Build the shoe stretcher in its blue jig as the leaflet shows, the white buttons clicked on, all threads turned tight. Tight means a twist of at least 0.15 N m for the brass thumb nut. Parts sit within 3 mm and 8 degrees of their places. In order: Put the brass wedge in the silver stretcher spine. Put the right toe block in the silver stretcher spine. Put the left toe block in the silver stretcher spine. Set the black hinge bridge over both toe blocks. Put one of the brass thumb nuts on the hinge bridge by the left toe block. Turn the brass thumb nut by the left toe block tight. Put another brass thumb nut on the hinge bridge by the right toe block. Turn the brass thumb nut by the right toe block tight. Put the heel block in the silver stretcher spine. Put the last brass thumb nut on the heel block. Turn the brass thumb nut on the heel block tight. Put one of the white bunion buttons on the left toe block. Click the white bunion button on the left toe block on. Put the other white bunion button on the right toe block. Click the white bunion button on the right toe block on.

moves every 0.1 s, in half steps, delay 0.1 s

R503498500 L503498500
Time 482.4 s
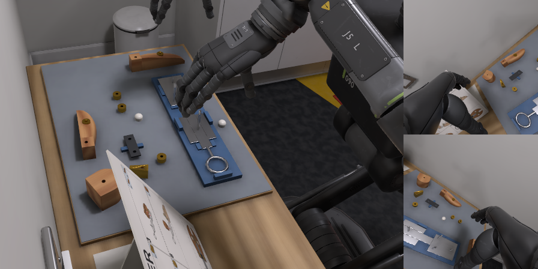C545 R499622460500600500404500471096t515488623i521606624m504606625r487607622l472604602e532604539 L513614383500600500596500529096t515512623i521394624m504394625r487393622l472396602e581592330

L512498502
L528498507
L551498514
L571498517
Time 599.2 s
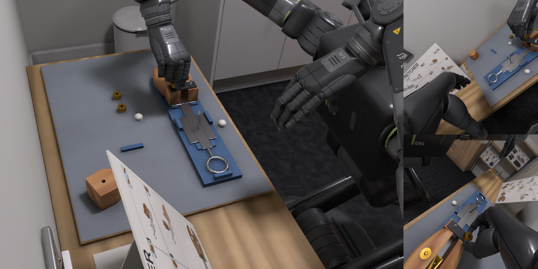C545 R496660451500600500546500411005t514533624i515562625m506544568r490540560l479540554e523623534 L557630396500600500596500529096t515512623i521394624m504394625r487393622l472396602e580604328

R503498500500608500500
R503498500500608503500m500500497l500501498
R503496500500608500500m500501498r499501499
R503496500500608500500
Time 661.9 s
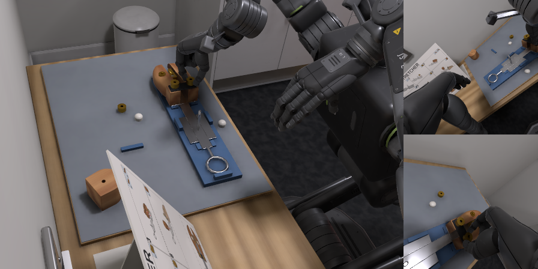C545 R506660454500600498423501564007t514532624i516562625m507545563r490542556l478542551e530595517 L557630396500600500596500529096t515512623i521394624m504394625r487393622l472396602e580604328

R503498500498600499500t504511497i501491497r499501500
R503496500498584499500
R503496500498564499500
R503498500500538497500
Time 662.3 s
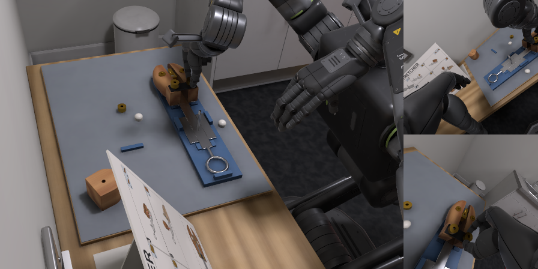C545 R506660454499600498473501596007t515532624i515562625m507545563r490543556l478542551e528594505 L557630396500600500596500529096t515512623i521394624m504394625r487393622l472396602e580604328

R503498500500518497500
hold
hold
R501496498500500500500t501509498i501492498e507490495
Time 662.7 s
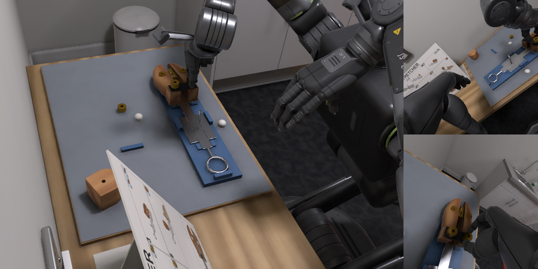C545 R506660454500600499485501599007t516532624i515562625m507545563r490543556l478542551e527594503 L557630396500600500596500529096t515512623i521394624m504394625r487393622l472396602e580604328

R501496498500498500500t500504499i500497499e514482493
R500492500500484500500t500499500i500501500e521476497
R502488501500464500500e518482512
R502482501500438500500t500498500i500501500e516490534
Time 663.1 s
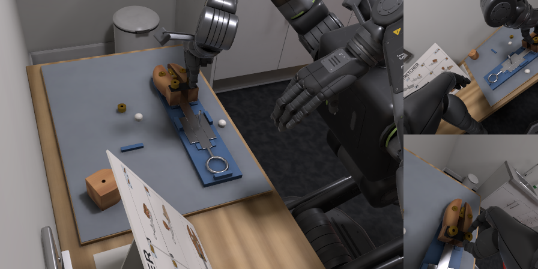C545 R506659454500600499479501598009t515531624i515564625m507545563r490543556l478542551e529591502 L557630396500600500596500529096t515512623i521394624m504394625r487393622l472396602e580604328

R502484501500416500500t500498500i500501500e514500553
R502490501500396500500e509516574
R502496501499384502500t500498500i500501500m500500502r500500503l501498502e502536595
R502498501499380502500t500498500i500501500m500499507r500500504l501498505
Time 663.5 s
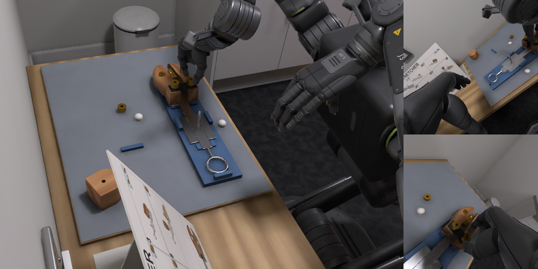C545 R506657454501600499430501571011t515529624i515565625m507545563r490543556l478541551e532591510 L557630396500600500596500529096t515512623i521394624m504394625r487393622l472396602e580604328

R502498501500378500500i500501500m500499505r500498506l501498505
R502498501500376500500i500501500m500498505r500499504e520570617
R502498501500376500500t500499500m500499504l500500502
R502498501499378502500m500499504r500500502l500500502
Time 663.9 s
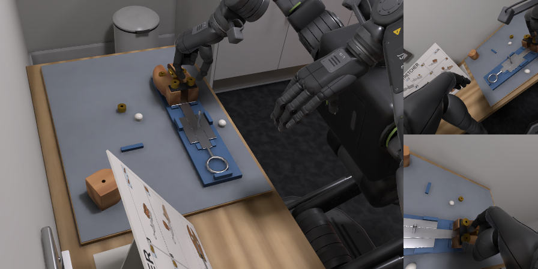C545 R506657454502600500400502499012t515528624i515567625m507543570r490542562l479539556e533602531 L557630396500600500596500529096t515512623i521394624m504394625r487393622l472396602e580604328

R502498501500382500500r500500502e522582583
R502498501500386500500m499501502l500500502
R503498500498390499500r500499501
R501498498498390499500e489566520
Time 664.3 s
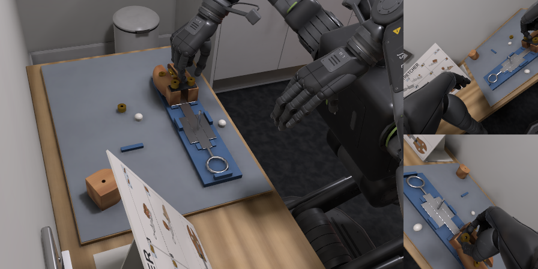C545 R506657454501600502428502430013t515527624i515567625m506543573r490542564l478539559e537616547 L557630396500600500596500529096t515512623i521394624m504394625r487393622l472396602e580604328

R501498498498386499500r500499501e468568497
R500500500498382499500m500500501
R503502500498380499500
R504506498498380499500r500500501
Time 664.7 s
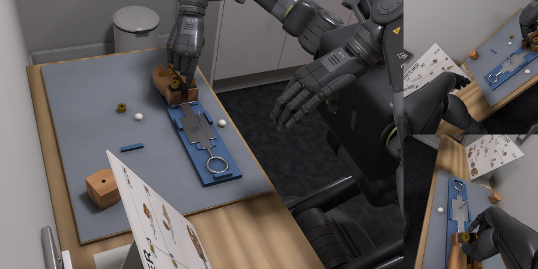C545 R505657454501600502494502400013t515527624i515567625m506543574r490540565l478539559e532628548 L556630396500600500596500529096t515512623i521394624m504394625r487393622l472396602e580603328

R503508497500382500500e444512436
R503508497500394500500
R503508497500416500500
R504506498500444500500
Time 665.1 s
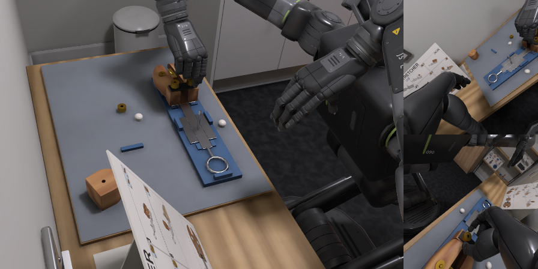C545 R505659454500600501562501421013t515527624i515567625m506543574r490540566l478539559e523631537 L556630396500600500596500529096t515512623i521394624m504394625r487393622l472396602e580604328

hold
hold
R502498501
hold
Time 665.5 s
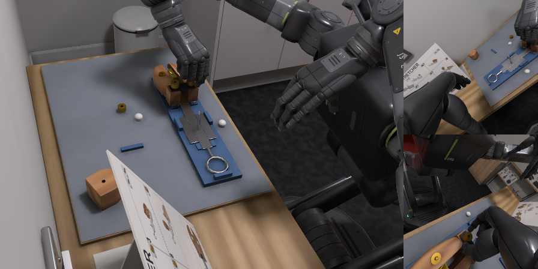C545 R506660454500600501575501434013t515527624i515567625m506543574r490540566l478539559e519632532 L557630396500600500596500529096t515512623i521394624m504394625r487393622l472396602e580604328

Rt500502500i500498500
Rt500504500i500495500
hold
Rt500503500i500495500
R503498500500502500500t500503501i499500500
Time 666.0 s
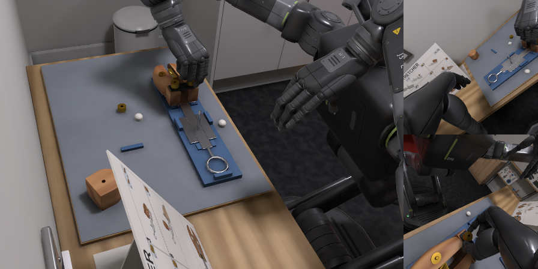C545 R506660454500600501575501433009t515530624i515564626m506543574r490540566l478539559e519632532 L557630396500600500596500529096t515512623i521394624m504394625r487393622l472396602e580604328

R501498498500516500500t500499500i500498499
R501498498500534500500t501503499i501493498m500500499r500500499
R503498500500556500500t501507497i502490497m500500497r500500497l501500497
R502498501500576500500t501505499i501494499
